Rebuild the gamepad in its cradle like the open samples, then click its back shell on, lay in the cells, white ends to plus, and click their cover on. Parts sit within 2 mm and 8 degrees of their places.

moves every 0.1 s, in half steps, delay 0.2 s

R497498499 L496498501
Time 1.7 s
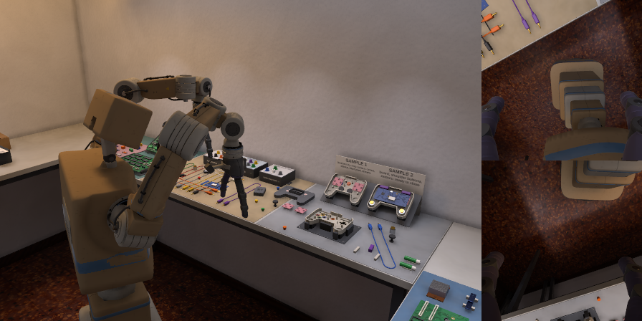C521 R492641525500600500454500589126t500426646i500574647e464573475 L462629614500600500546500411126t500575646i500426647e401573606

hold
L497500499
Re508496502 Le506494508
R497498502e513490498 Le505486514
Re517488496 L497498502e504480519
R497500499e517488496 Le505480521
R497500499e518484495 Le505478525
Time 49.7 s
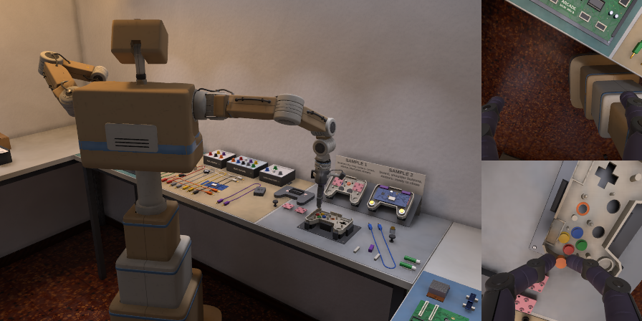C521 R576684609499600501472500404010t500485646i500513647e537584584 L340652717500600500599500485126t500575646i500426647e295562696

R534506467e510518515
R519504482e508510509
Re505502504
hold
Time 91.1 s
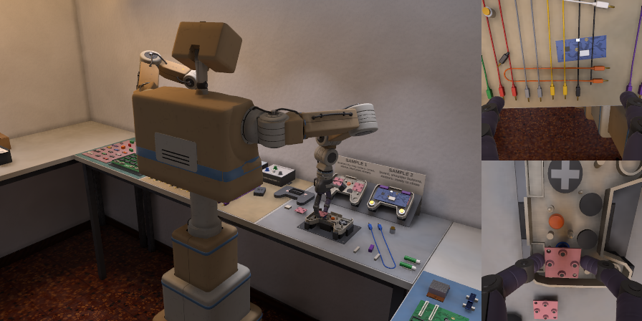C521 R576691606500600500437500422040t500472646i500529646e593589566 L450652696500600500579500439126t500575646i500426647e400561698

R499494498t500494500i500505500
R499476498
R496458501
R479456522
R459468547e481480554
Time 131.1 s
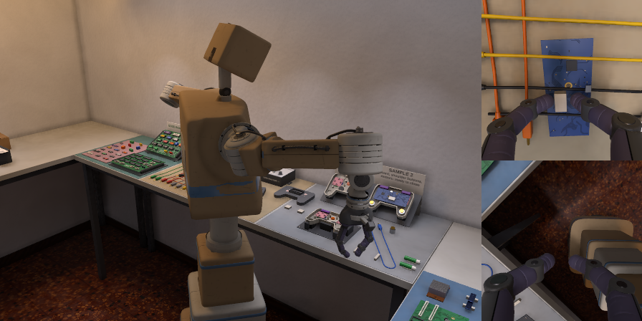C521 R577667499500600500401500483015t500484646i500516647e560577453 L466698694500600500556500583016t500517646i500484647e426592685

Lt500496498i500506498
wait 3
L499480498
L501460502
L517444508
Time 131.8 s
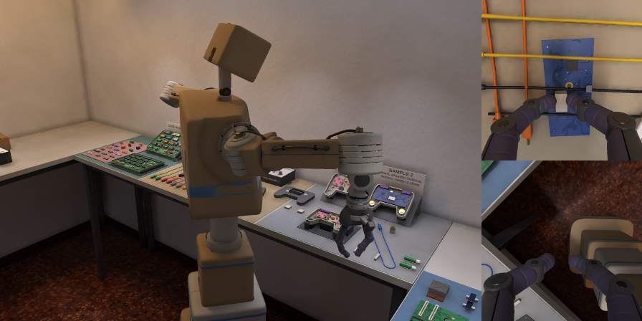C521 R577667499500600500401500483015t500484646i500516647e560577453 L466698694500600500556500583010t500513646i500486647e426592685

L542438515
L577450510e554500543
L607468500e579514560
L624482486500502500500e607520568
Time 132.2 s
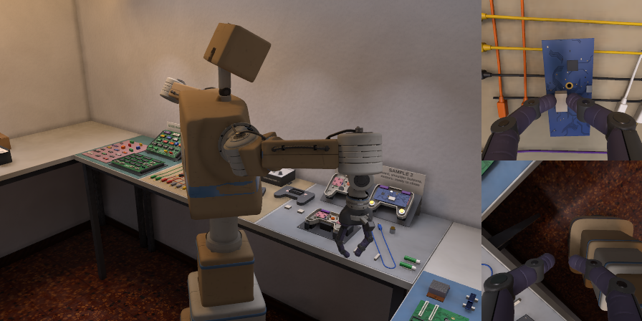C521 R576667499500600500401500483015t500484646i500516647e560577453 L470688696500600501556499583010t500513646i500486647e427587686

L623492472e619520562
L621496457500502500500
L617496447
L609496436499502498500
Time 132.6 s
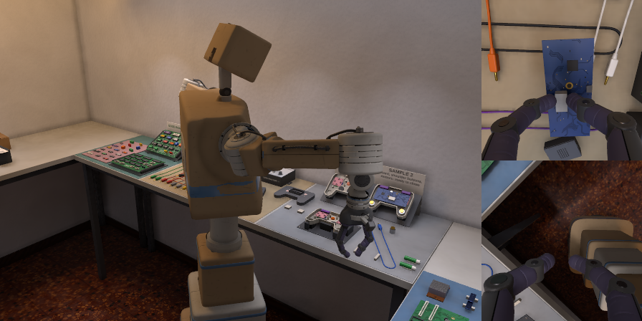C521 R577667499500600500401500483015t500484646i500516647e560577453 L493684694500600500556500583010t500513646i500486647e446590698

L605496424499502498500
L596498413
L587498407500502500500e641508486
L579496400499504498500e646490469
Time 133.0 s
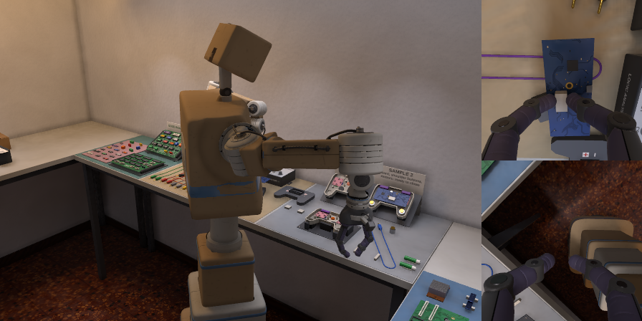C521 R577667499500600500401500483015t500484646i500516647e560577453 L516684681500600500558500582010t500513646i500486647e474594704

L577494397e649472452
L576496395e644472438
L573498397500502500500e629486427
L573496397e615486417
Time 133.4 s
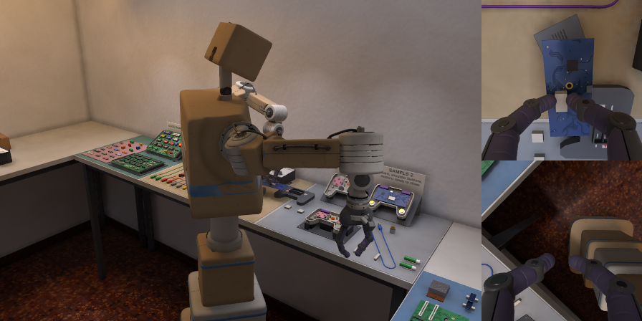C521 R577667499500600500401500483015t500484646i500516647e560577453 L534684661500600500559500581010t500513646i500486647e503593698

L575496393499502498500e604490407
L576496395499502498500e591494402
L571498398
L573496397499502498500
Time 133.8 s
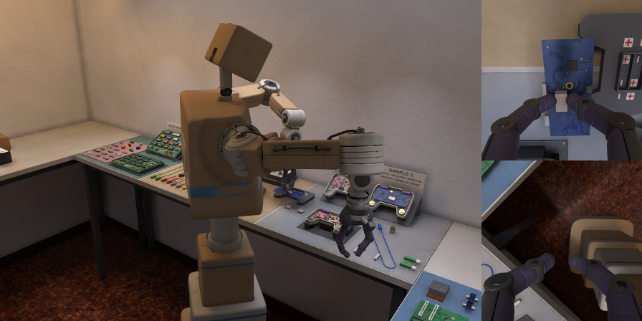C521 R577667499500600500401500483015t500484646i500516647e560577453 L550684640500600500560500580010t500513646i500486647e528590681

L573498397499504498500
L574496399
L572498400
L565500410
